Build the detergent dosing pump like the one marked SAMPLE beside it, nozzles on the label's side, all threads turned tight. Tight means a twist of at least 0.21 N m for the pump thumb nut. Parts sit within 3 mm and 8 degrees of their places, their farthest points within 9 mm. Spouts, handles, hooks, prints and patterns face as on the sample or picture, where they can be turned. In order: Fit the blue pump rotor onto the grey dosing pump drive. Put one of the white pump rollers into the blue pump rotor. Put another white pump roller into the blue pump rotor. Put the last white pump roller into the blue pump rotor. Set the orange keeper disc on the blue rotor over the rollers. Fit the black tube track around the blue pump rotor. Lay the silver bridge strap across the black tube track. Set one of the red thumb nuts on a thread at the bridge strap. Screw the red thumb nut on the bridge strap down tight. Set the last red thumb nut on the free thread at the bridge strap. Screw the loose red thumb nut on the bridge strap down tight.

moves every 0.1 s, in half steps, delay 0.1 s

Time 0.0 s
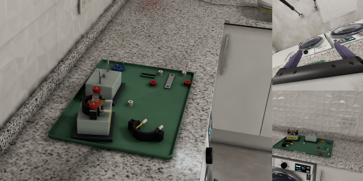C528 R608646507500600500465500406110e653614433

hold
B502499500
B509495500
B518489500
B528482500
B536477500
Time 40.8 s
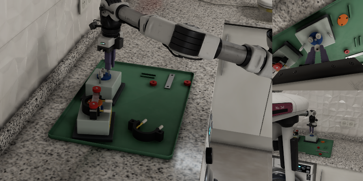C528 R485681631500600500543500590017e544622562

R501506502
R501508502502500499500
R501508502
R500510500
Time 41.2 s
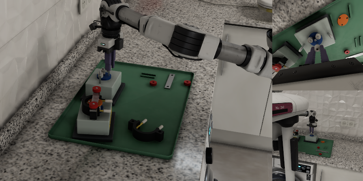C528 R485682631500600500543500590017e543623562

R500510500
R500512500
R500512500
R500512500
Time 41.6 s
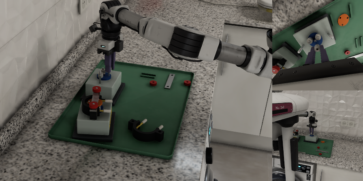C528 R485684631500600501543499590017e543624562

R500512500
R500512500
R500512500
R500510500
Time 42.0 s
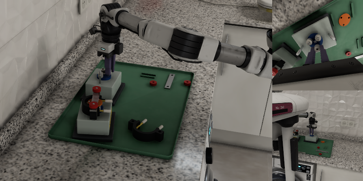C528 R485686631500600501543499590017e543625561

R500510500
R500510500
R500508500
R500504500
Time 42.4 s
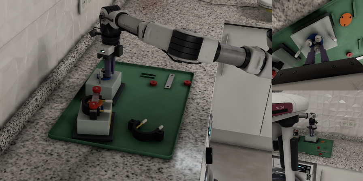C528 R485688631500600501543499590017e543626561

hold
hold
hold
R500502500500500500510
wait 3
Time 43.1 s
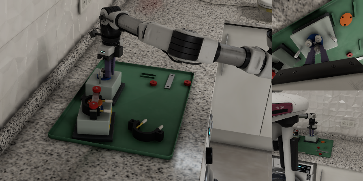C528 R485689631500600501543499590020e543626561

hold
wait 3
R500488500
R499472504500502500535
R499448519500512500500
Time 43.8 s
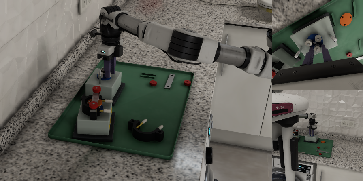C528 R485687631500600501543499590027e543626561

R500434537500528500500
R501440562500548500500
R502460582500562500500
R501484593498570501500
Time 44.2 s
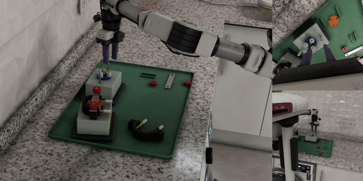C528 R485676640500600501563499578047e542622568

R501502593500570500500
R502524589500568500500
R500544581500562500500
R501558562501546502500
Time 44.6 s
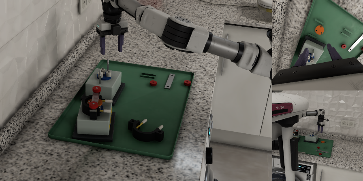C528 R485677658500600501592500540062e539625584

R501564541501532502500
R500566523500520500500
R500568516500514500500
R499570511
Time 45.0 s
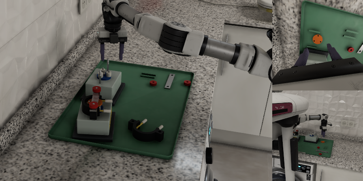C528 R485690666500600500598500519062e538633593

R500568508500504500500
R501556502500502500500
R502540501
R499520498
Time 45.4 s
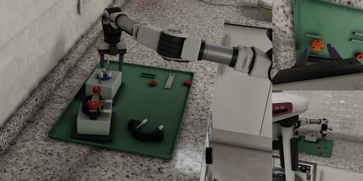C528 R485703668500600500599500516062e537639594

hold
hold
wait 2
R500508500
R500516500
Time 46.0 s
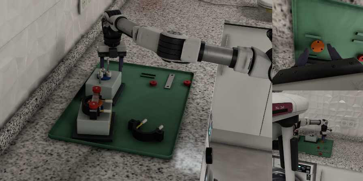C528 R485705668500600500599500516062e537641594

R500522500
R500520500
hold
hold
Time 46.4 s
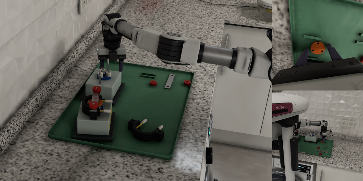C528 R485708668500600500599500516062e537642594

R500500500
R500500500500500500460
R500500500500500500460
R500500500500500500460
R500500500500500500460
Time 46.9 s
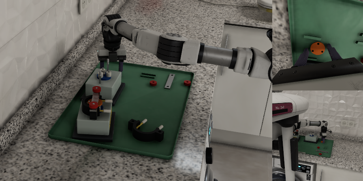C528 R485709668500600500599500516057e537643594

R500500500500500500490
R500500500500500500490
R500500500500500500490
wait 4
R500488500
R500472500
R499446498
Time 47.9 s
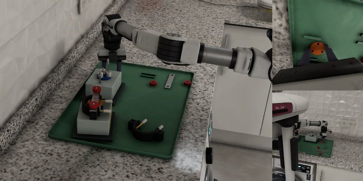C528 R485708668500600500599500516047e537642594

R498424494500498500500
R496406487500494500500
R496396476500490500500
R493398460500486500500
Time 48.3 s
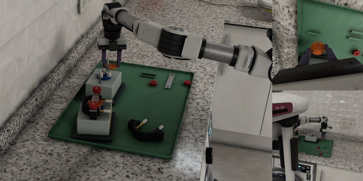C528 R485694666500600501598500518047e537635593

R491406446500480500500
R489424428500474500500
R485440415500468500500
R484462403499464498500
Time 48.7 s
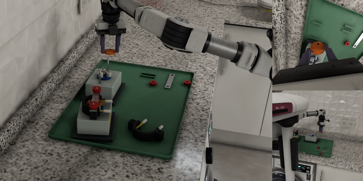C528 R483675656499600501595500531047e539626585

R484480405499464498500
R487504423499472498500
R491522444500480500500
R494540464500486500500
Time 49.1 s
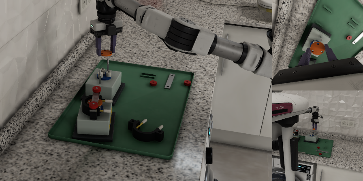C528 R480670638500600501585500552047e541622572

R496546476
R499544490500496500500
R499534496
R500518500
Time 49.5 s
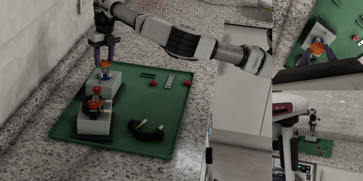C528 R479679633500600501582500558047e541625567

R500506500
hold
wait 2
R500502500
R500504500
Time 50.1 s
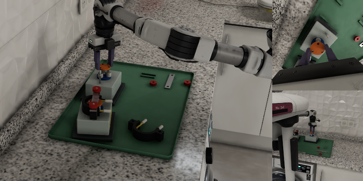C528 R479681632500600501581500558047e541626566

R501508502
R502508501
R502508501
R499508498
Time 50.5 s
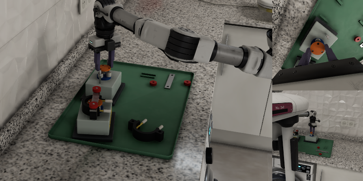C528 R480683633500600501581500558047e541627566

R500510500
R500510500
R500508500
R500510500
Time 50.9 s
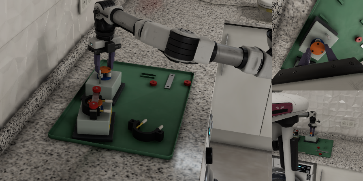C528 R480684633500600501581500558047e541628566

R500508500
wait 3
R500502500500500500510
hold
hold
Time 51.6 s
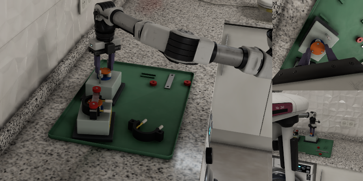C528 R480685633500600501581500558047e541628566

hold
hold
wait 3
R500486500
R501470498
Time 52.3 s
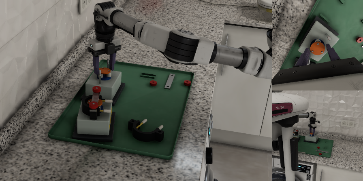C528 R480686633500600501581500558057e541628566

R510446485500498500500
R523432464500496500476
R541436439500492500500
R554456419500488500500
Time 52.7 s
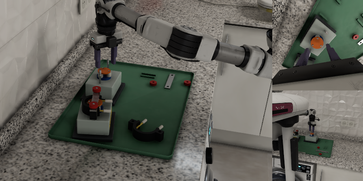C528 R482676630500600501581500559057e543624563

R563478406499486498500
R566492403499484498500
R568504402499484498500e556512395
R568510402499486498500e557526399
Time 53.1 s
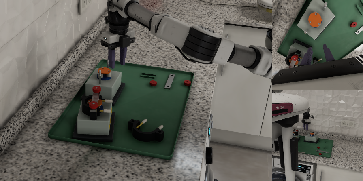C528 R494670612499600501575500566033e553617543

R566516401501486498500
R566516401499486498500
R566518403499486498500
R567522405499486498500
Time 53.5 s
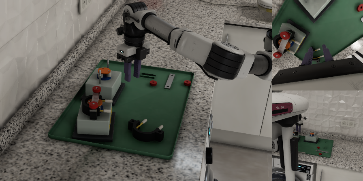C528 R507673592499600501568500573033e566621524

R565530405501486498500
R562534408500486500500
R555538421500488500500
R546540435499490498500
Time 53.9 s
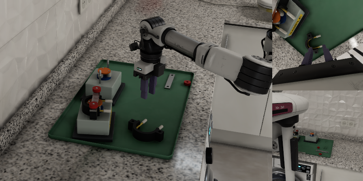C528 R520678573499600501561500580033e585623509

R536546449499492498500
R529550457499494498500
R522558467500496500500
R514562477500496500500
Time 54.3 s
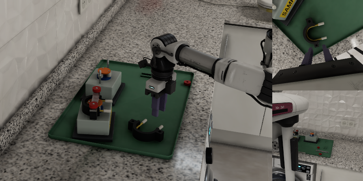C528 R528687562500600501556500583033e597628502

R508554490
R503540497
R500520500
hold
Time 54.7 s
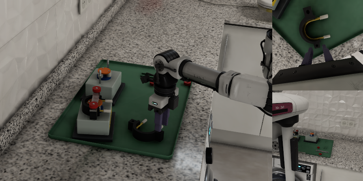C528 R530698559500600501554500584033e599633500

hold
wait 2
R499508498
R499518498
R499528498
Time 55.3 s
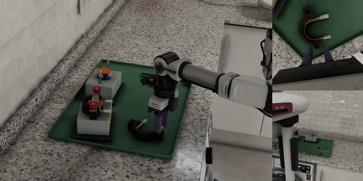C528 R530699558500600501554500584033e599633500

R499532498
R500530500
R500524500
R500514500
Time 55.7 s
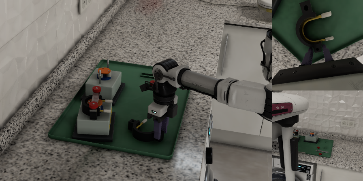C528 R530705558500600501554500584033e599636500

R500504500501500502500
hold
R500500500500500500467
hold
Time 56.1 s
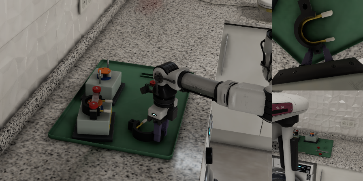C528 R530707558499600501554500584033e599637500

hold
hold
hold
hold
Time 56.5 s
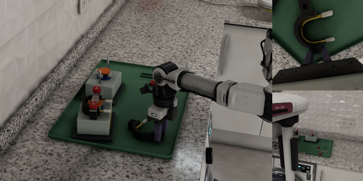C528 R530707558500600501554500584022e599637500

hold
hold
R500488500
R500470500
R499442502500498500500
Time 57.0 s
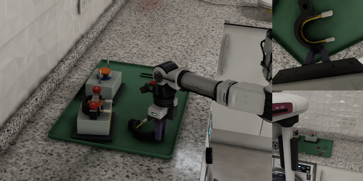C528 R530706558500600501554500584022e599637500

R496420507500494500500
R487404520500486500500
R479400537500478500500
R468410557500466500500
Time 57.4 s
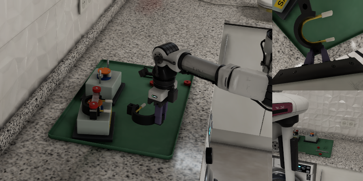C528 R528689561500600501549500587022e598629502

R461424571500454500500
R455444585500446500500e419470552
R449460593500442500500e409492554
R447476600500440500500e409492562
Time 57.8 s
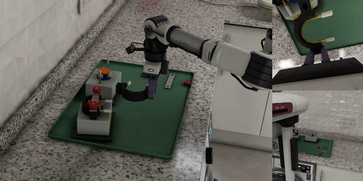C528 R521675576500600500518500598022e586619510

R445484600500438500500e411496568
R445492602499436502500e412506572
R445498600501436502500
R447502600501436502500
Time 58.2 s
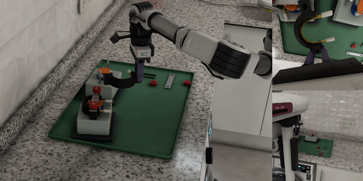C528 R509672596500600500475500597022e568619524

R447500600501436502500e433500587
R445500602501436502500e432516591
R445500602500436500500e438516598
R445502600500436500500
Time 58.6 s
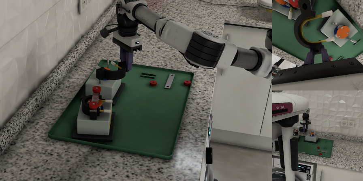C528 R498672617500600501435499576022e553620541

R448500597499438502500
R453498586499446502500
R461498571501456502500
R466500557501462502500
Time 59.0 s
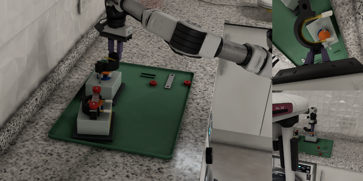C528 R489672636501600500411500545022e544620562

R472502549501468502500
R478504539500476500500
R485506527500482500500
R492504515
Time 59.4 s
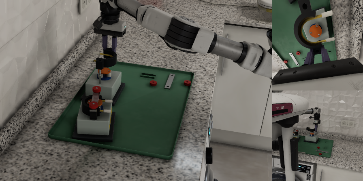C528 R483673645501600501403500525022e541622575

hold
R500498500
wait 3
R500500500
R500504500
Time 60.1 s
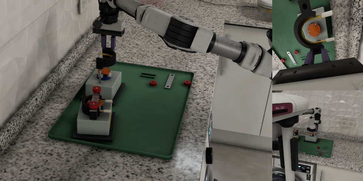C528 R483673646500600501403500523022e541622577

R500506500
R502508499
R502508499
R499510498
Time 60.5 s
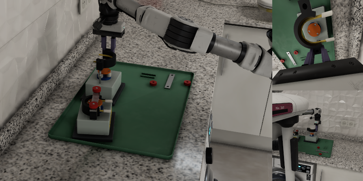C528 R483674646500600501403500523022e541622577

R499510498
R500512500
R500512500
R500512500
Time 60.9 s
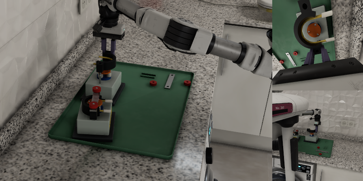C528 R483677646500600501403500523022e540623576

R500512500
R502512499
R502510499
R502510499
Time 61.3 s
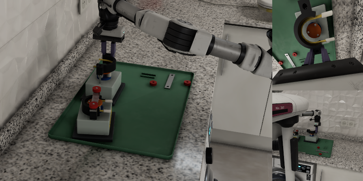C528 R483679646500600501403500523022e540624576

R500510500
R502512499
R502512499
R502512499
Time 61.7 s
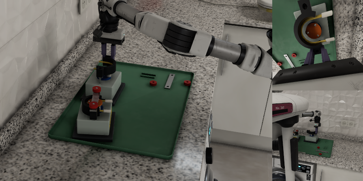C528 R483682646500600501403500523022e540625576

R502512499
R502512499
R502512499
R502512499
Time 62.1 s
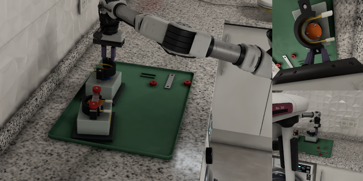C528 R483684646500600501403500523022e540626575

R502512499
R502514499
R502514499
R502512499
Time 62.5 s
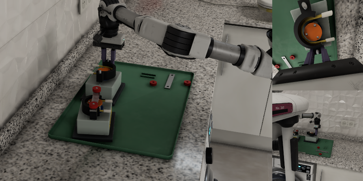C528 R483687646500600501403500523022e539627575

R502510499
R502512501
R502510501
hold
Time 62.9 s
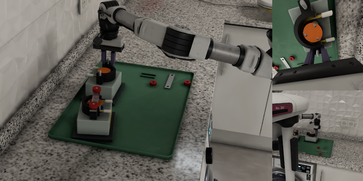C528 R483689646500600501403500523022e539629575

hold
R502502499500500500510
hold
hold
hold
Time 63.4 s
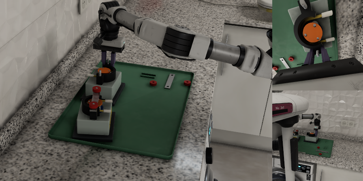C528 R483689646499600500403499523022e539629575

hold
hold
R500486500
R502468501500502500500
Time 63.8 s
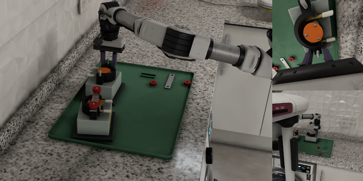C528 R483689646500600500403500523032e539629575

R509438504500514500500
R521420507500530500504
R534424509500550500500
R544442511500564500500
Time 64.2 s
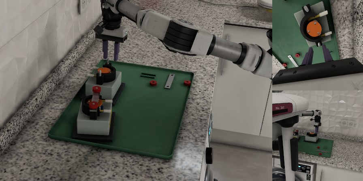C528 R486677647499600501407499536034e540624575

R549464513499572498500
R551476513499574498500
R551488513500574500500
R551492513500574500500
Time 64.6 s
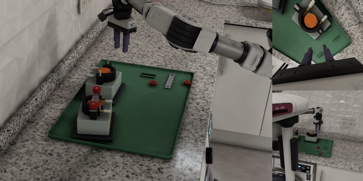C528 R496669649500600501436499577036e542620573

R549498513500574500500
R549502513499574498500
R551506513500574500500
R552508515500574500500
